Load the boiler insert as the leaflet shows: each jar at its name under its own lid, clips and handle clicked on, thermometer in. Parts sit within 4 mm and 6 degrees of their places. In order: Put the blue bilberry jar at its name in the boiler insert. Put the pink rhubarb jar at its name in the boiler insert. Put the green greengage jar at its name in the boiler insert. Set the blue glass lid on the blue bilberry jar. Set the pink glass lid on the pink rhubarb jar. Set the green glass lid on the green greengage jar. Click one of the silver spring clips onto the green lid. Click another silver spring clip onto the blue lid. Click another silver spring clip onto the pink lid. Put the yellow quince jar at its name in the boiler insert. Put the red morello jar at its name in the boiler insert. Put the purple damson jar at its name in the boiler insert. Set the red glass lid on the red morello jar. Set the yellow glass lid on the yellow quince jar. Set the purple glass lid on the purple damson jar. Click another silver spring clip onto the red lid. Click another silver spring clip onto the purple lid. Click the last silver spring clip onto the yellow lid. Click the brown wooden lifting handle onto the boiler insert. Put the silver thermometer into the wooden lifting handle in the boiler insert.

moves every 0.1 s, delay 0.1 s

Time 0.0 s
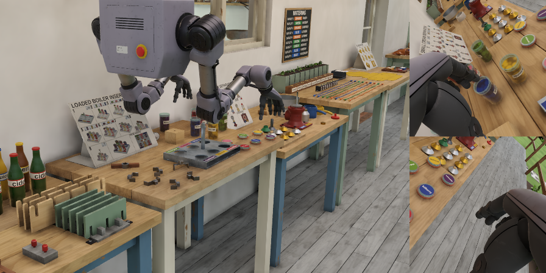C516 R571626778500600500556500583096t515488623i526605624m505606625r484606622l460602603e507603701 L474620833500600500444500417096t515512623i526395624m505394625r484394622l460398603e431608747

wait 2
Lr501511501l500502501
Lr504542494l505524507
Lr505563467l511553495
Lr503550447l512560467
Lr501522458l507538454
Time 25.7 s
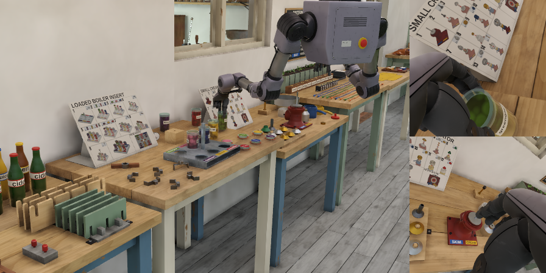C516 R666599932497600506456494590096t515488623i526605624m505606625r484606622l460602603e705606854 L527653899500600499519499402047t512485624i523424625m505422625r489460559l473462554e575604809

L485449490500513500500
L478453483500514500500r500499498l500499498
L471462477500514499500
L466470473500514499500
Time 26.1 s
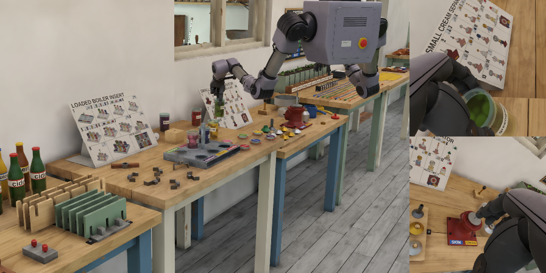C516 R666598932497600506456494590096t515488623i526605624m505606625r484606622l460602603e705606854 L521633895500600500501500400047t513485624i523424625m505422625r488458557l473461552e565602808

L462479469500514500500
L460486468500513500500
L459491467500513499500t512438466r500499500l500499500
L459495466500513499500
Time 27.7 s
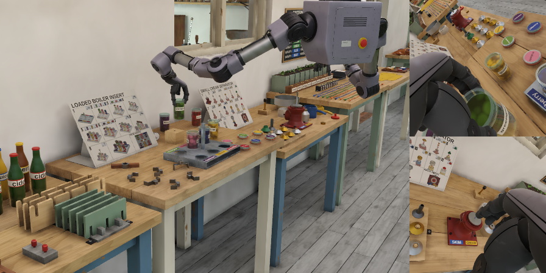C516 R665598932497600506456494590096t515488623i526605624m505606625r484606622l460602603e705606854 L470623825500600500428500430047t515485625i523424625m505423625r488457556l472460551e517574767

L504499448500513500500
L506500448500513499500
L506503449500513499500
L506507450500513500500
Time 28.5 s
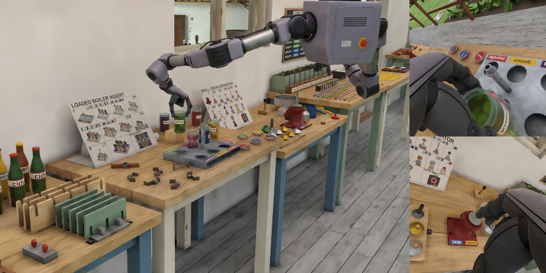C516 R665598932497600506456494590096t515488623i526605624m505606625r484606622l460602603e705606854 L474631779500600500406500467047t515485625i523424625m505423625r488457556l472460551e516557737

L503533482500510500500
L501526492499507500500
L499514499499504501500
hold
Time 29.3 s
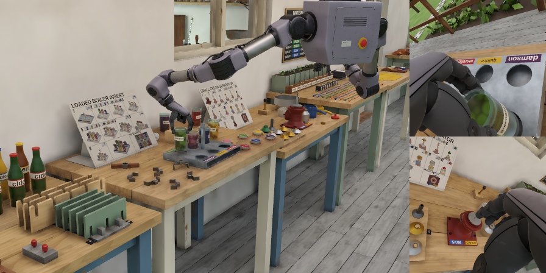C516 R666598932497600506456494590096t515488623i526605624m505606625r484606622l460602603e705606854 L475644772500600500402500480047t516485625i523424625m505423625r488457556l472460551e519568741

L500515499501500501500
L500519499
L501516501
L500510501
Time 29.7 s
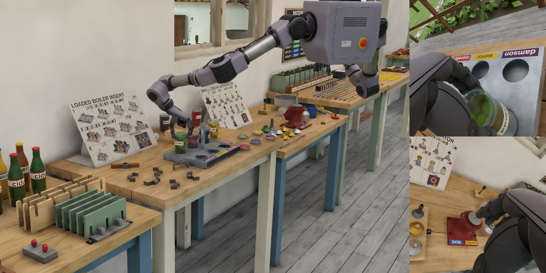C516 R666598932497600506456494590096t515488623i526605624m505606625r484606622l460602603e705606854 L476651771499600501402500480047t516485625i523424625m505423625r488457556l472460551e520572744

L499504500
hold
hold
Lt506449479i498525493m500525491
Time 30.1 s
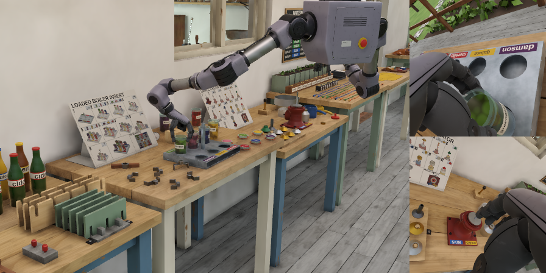C516 R665598932497600506456494590096t515488623i526605624m505606625r484606622l460602603e705606854 L476653771499600501402499480047t516485625i523424625m505423625r488457556l472460551e521575747

L500499500t502481497i499509499m500509498
Lt500501500i500500501m500501500
Li500499500m500499500
Lt499500500
L500497500t500499500i500499500m500499500
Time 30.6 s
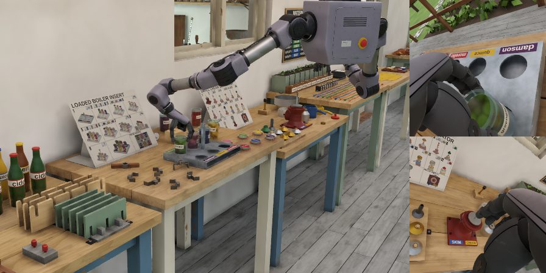C516 R665598932497600506456494590096t515488623i526605624m505606625r484606622l460602603e705606854 L476653771499600501402499480051t516488625i523423626m505421625r488457556l472460551e521575746

L499485500t500501500i500497500m500497500
L500473502t500503499i501494500m500494500r500501503l500501502
L503466512500498500500t500506499i501491500m500491500r500501505l500501504
L509468525500495500500t500507500i501490500m500490500r500501505l500501504
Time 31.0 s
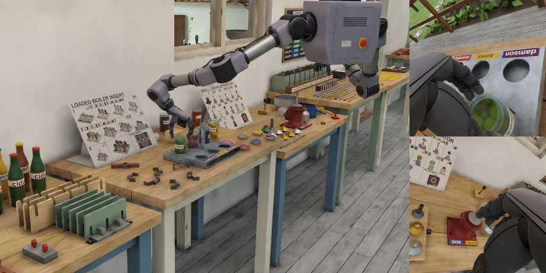C516 R665598932497600506456494590096t515488623i526605624m505606625r484606622l460602603e705606854 L475647772499600501402499480057t516490625i524419626m505418625r488457557l472460551e520569741

L515478537500494499500i501491500m500491500r500501505l500501505
L518489544501494499500i500496500m500495500r500501504
L519498549501495499500t499500500m500499500r500502504l500501503
L517502547500495499500i500502500m500502500l500501502
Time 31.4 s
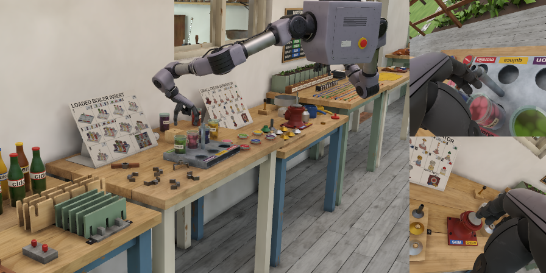C516 R665599932497600506456494590096t515488623i526605624m505606625r484606622l460602603e705606854 L481637786499600501404499473075t516497625i525408626m505407625r489459563l473461557e518563738

L518505547500494500500m500503500
L519506547500494500500t500499500m500503500
L521507545501495500500
L525508544501495500500
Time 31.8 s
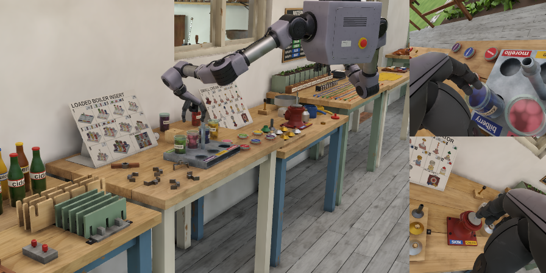C516 R665598932497600506456494590096t515488623i526605624m505606625r484606622l460602603e705606854 L490639810499600500407500464072t515496624i524410626m505409625r489460566l473462559e523579750

L529509539500494500500
L534509537500494500500
L538508532500495500500
L542508527500495500500
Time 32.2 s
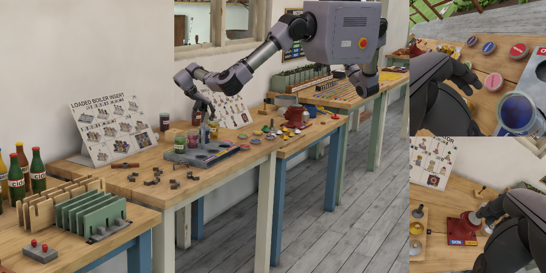C516 R665598932497600506456494590096t515488623i526605624m505606625r484606622l460602603e705606854 L502643825499600500410499457071t515496624i524410626m505410625r489460566l473462559e529588756

L544509520501494500500
L547509516501494500500
L548508511500495499500
L550507508500495499500
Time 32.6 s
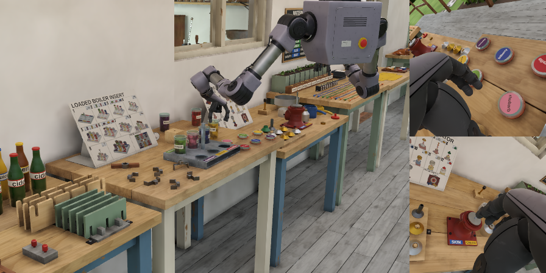C516 R665598932497600506456494590096t515488623i526605624m505606625r484606622l460602603e705606854 L521646835499600500414499450071t515496624i524410626m505410625r489460566l473462559e540598756

L549508504500495500500
L550510502500495500500
L550512502500495499500
L548515502500495499500
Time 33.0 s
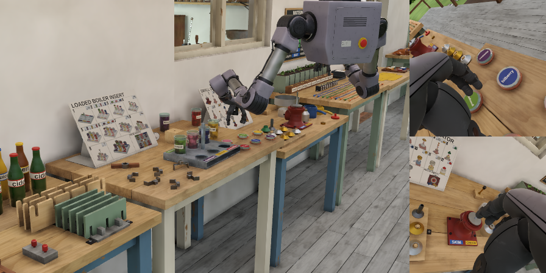C516 R665598932497600506456494590096t515488623i526605624m505606625r484606622l460602603e705606854 L543650837499600500418499443071t515496624i524410626m505410625r489460566l473462559e557608754

L545521502500494500500
L541525502500494500500
L529526501500496500500
L515524501500497500500
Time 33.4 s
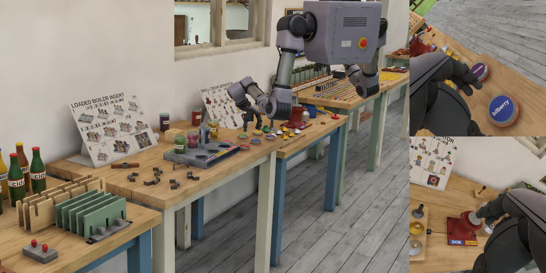C516 R666598932497600506456494590096t515488623i526605624m505606625r484606622l460602603e705606854 L563659838500600500423500436071t515496624i524410626m505410625r489460566l473462559e583614756

L505515500
hold
hold
hold
